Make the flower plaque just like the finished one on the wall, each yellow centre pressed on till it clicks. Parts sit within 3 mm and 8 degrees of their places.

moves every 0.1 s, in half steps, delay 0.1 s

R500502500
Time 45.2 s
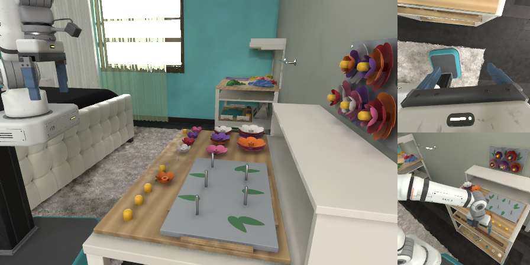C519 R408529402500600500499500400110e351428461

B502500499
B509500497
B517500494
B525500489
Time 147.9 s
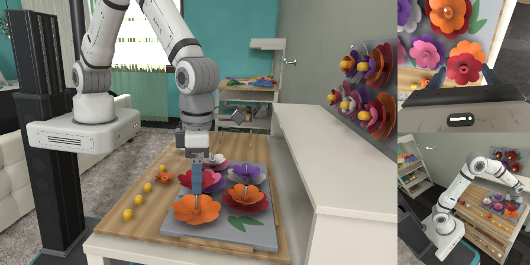C519 R501573371500600501502501400083e436449426

R480520509
hold
hold
hold
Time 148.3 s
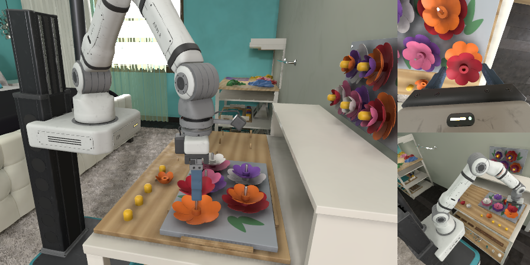C519 R501574369500600500502500400083e437451424

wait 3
R478520517
R478524517
R478528517
R479530516
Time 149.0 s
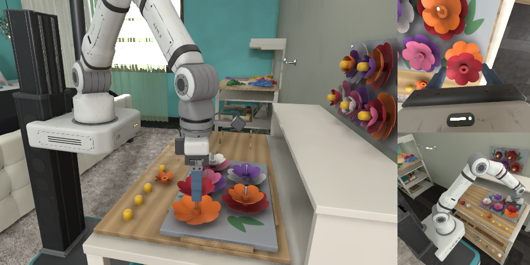C519 R501575369500600500502500400083e437452424

R479536516
R479540516
R478546517
R478546517
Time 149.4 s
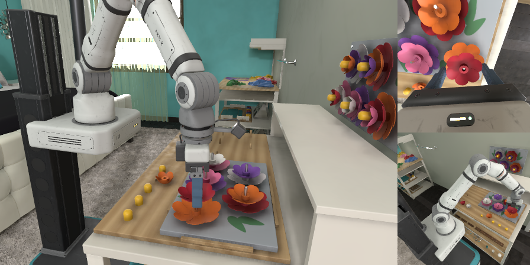C519 R502579369500600500502500400083e439454422

R478540517
R476532518
hold
hold
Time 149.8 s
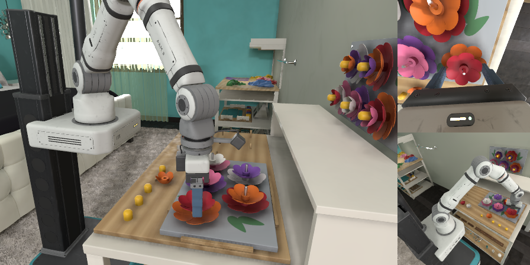C519 R502585369500600500502500400083e441457420

hold
R478514517505500504510
R476514518505500504508
hold
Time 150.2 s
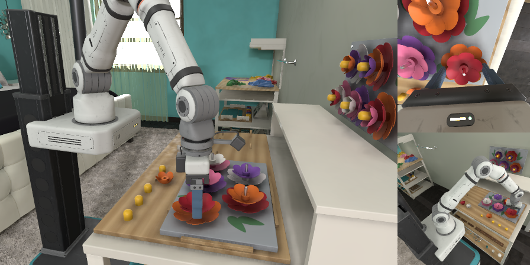C519 R502585369500600500502500400089e441457420

R477514516
R477512516
R478494517
R474474524506500503500
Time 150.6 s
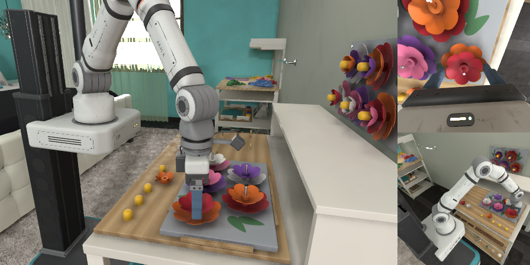C519 R501585369500600500502500400091e441457420

R460468551505504501500
R443478581504510502473
R434490598504512502500
R433498601504514502500
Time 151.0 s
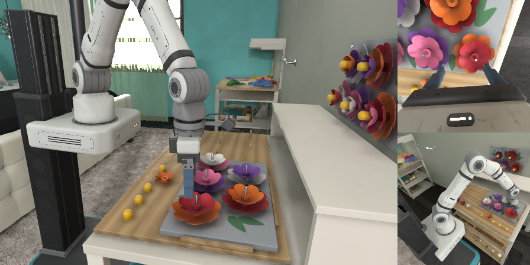C519 R496577379500600499498499400091e436449427

R432504599503518501500
R435508600503520501500
R438516598503516501500
R445526589503510501500
